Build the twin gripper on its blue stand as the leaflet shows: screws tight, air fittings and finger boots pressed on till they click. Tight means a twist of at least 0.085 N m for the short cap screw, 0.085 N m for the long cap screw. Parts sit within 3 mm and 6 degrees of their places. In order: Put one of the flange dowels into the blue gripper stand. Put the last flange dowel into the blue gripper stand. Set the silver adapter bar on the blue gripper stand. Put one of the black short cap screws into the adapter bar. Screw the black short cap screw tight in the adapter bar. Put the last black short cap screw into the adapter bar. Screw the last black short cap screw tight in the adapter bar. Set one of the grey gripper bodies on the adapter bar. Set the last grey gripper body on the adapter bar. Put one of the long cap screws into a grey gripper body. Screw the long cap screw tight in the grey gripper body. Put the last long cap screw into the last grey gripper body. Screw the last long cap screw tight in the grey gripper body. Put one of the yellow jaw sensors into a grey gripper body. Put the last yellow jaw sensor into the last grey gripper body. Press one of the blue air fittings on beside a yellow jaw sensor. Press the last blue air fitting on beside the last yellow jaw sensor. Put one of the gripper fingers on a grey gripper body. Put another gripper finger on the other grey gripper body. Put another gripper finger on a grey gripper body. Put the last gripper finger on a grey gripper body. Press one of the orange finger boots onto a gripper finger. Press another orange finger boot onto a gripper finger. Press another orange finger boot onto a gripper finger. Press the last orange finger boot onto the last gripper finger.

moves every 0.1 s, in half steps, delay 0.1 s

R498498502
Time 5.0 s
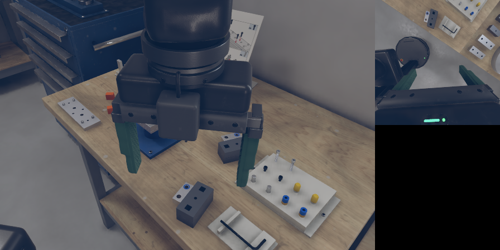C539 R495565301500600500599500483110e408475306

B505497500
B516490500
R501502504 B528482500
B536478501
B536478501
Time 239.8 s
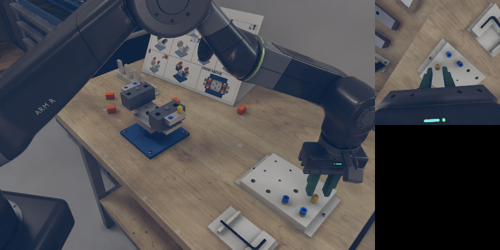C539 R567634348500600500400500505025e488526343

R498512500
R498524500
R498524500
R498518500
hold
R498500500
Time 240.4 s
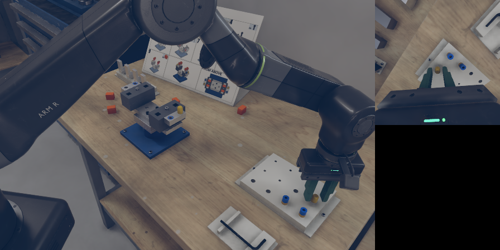C539 R567639348500600500400500505025e490529344

hold
hold
R498498500500500500474
hold
hold
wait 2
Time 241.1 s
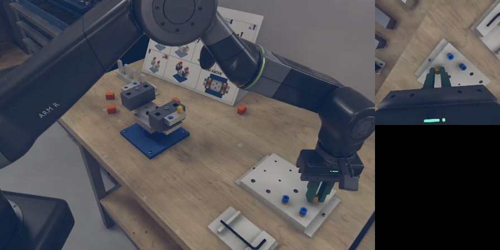C539 R567639348500600500400500505013e490529344

hold
R498492500
R498478500
R498462500
R496452499
R496454497
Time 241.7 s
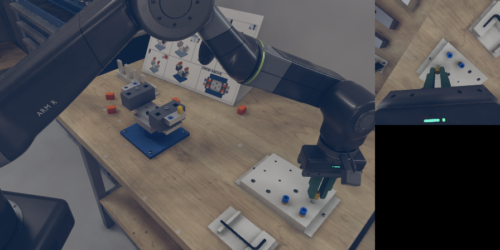C539 R567635348500600500400500505012e488526344

R498462498
R498476500
hold
hold
hold
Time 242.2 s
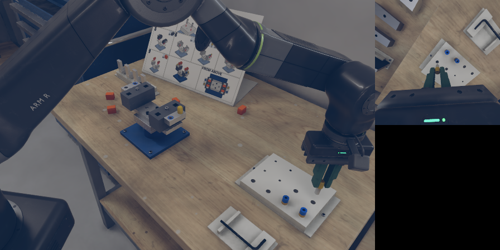C539 R567627348500600500400500505012e486522343

hold
R487486508
R471472520
R447462535
R429460546
R419460555
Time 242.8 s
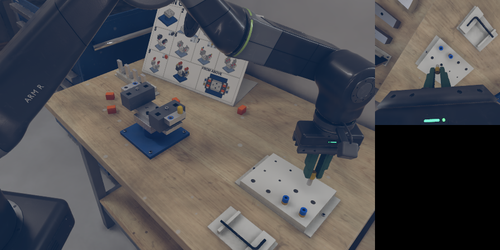C539 R560622353500600500400500505012e481516345

R419462557
R417464557
R417466557
R415468558
R415468558
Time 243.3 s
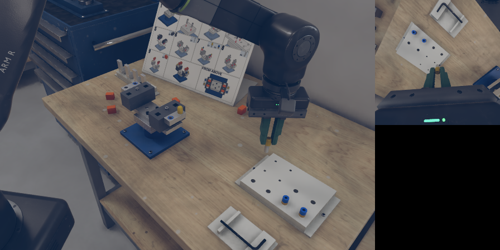C539 R538612369500600500400500505012e464500351

R415470558
R415472558
R415472558
R415474558
R413476558
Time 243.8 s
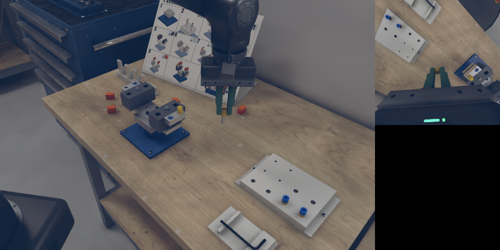C539 R515604385500600500400500505012e446490355

R413476558
R413478560
R415480560
R413484558
R413486560
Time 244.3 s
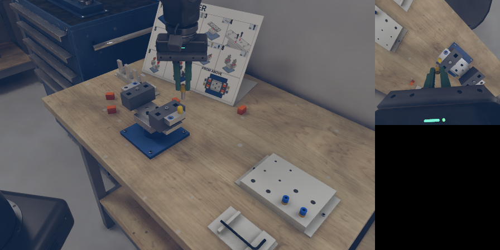C539 R491599402500600500400500505012e431485358

R413488560
R413492560
R413498560
R413506558
R419522555
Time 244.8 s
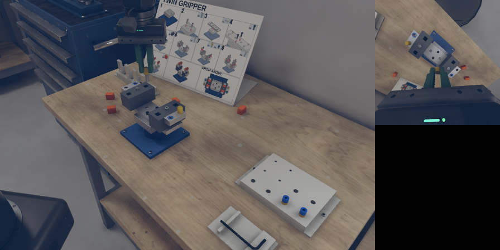C539 R467596420500600500400500505012e419483362

R428536548
R453542532
R478538513
R493522503
hold
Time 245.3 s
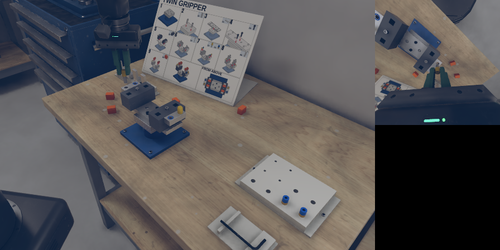C539 R451606431500600500400500505012e414487371

hold
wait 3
R501500496
hold
hold
hold
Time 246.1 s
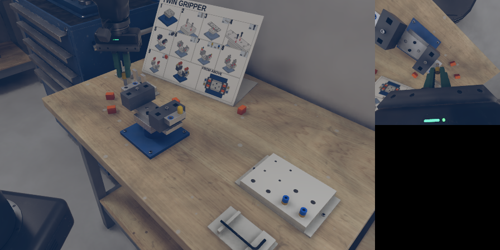C539 R451607431500600500400500505012e415487371

R498504498
R498510498
R498512498
R500512498
R500508498
hold
